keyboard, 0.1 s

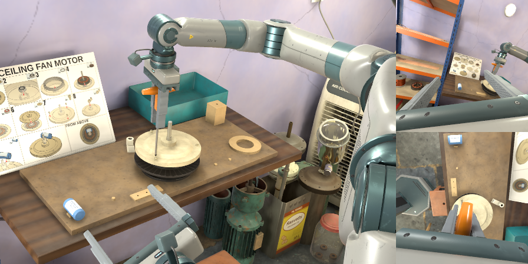R -41 699 1306, 0 100 0, -47 0 88, 23. L -74 613 774, -54 8 84, 74 -43 51, 128. Base. Camera 920, 5 48 87, 100 -10 0

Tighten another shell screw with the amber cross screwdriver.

R> q12 x13
